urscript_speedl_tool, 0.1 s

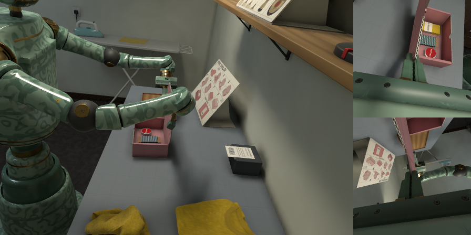R 33 434 878, -9 47 88, -99 0 -10, 2. L 5 544 1124, 7 67 -74, -99 -1 -10, 2. Base. Camera 695, 6 49 87, 99 -11 0

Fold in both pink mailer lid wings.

speedl(in_tool([0.003, 0.034, 0.014, 0.32, -0.01, -0.60]), a=5) # right
rq_move(255) # right
speedl(in_tool([0.000, 0.000, 0.000, 0.00, 0.00, 0.00]), a=5) # left
rq_move(255) # left
set_base([0.000, 0.000, 0.00])
